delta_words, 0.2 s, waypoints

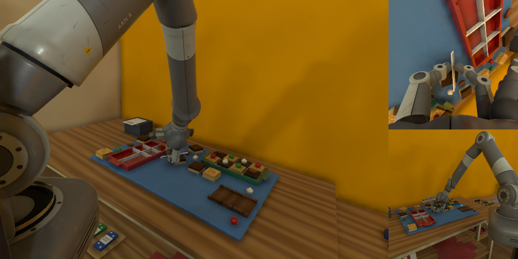R -69 384 795, -19 87 46, -33 -50 80, 5, tips 0 -15 176, 30 125 157, 0 13 178, -30 124 157. Base. Camera 437, 3 32 95, 100 -9 0

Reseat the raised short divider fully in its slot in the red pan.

R up 1 close 5t500505500i500500500m500495500r500500500 B500500500
